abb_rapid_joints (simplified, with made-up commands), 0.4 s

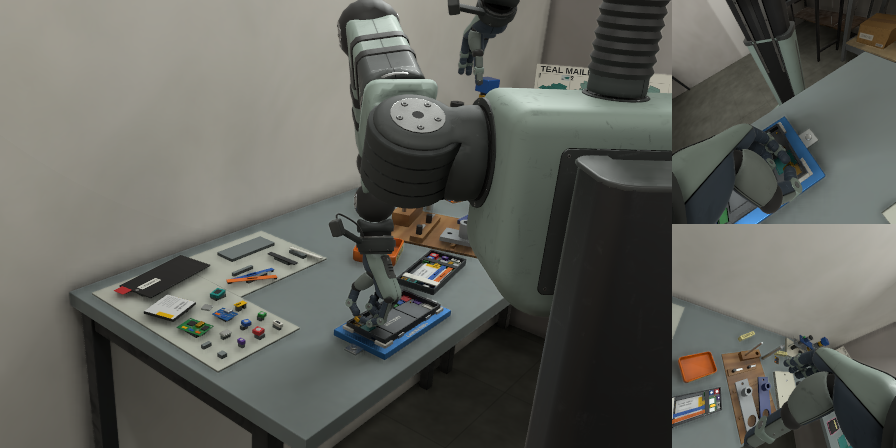R joints 142 -3 57 75 61 -23 -11, 561 11 403, 0 0 -100, 100 0 0, 81, tips 13 -10 103, 18 89 104, 3 90 105, -11 90 102. L joints 114 4 9 107 8 -32 -124, 343 214 27, -4 47 -88, 65 68 34, 1, tips 14 -28 90, 16 -46 92, 6 -37 56, -8 -35 50. Torso joints 820. Base. Camera -659 372 618, 92 -10 -38, -9 -99 5
T_ROB_R: MoveAbsJ [142.1,-2.8,57.4,74.8,61.1,-22.9,-10.9], v10, fine, tool0;
T_ROB_R: g_MoveTo 80.6;
T_ROB_R: Set_thumb [12.5,-10.3,103.3];
T_ROB_R: Set_index [17.8,89.0,104.3];
T_ROB_R: Set_middle [3.3,89.6,105.3];
T_ROB_R: Set_ring [-10.6,89.9,102.2];
T_ROB_L: MoveAbsJ [114.1,3.9,9.0,106.7,8.3,-32.3,-123.9], v10, fine, tool0;
T_ROB_L: g_MoveTo 1.1;
T_ROB_L: Set_thumb [14.4,-27.6,90.5];
T_ROB_L: Set_index [16.0,-45.8,92.1];
T_ROB_L: Set_middle [5.6,-36.8,55.9];
T_ROB_L: Set_ring [-8.4,-34.6,49.9];
Set_torso [820.2];
Set_base [0.0,0.0,0.0];

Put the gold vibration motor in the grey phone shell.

T_ROB_R: MoveAbsJ [142.1,-2.8,57.4,74.9,61.1,-22.8,-10.9], v10, fine, tool0;
T_ROB_L: MoveAbsJ [113.2,3.8,8.9,105.9,8.3,-32.3,-123.8], v20, fine, tool0;
T_ROB_L: g_MoveTo 0.1;
T_ROB_L: Set_thumb [15.1,-32.2,88.5];
T_ROB_L: Set_index [16.6,-41.6,89.9];
T_ROB_L: Set_middle [5.5,-36.8,55.8];
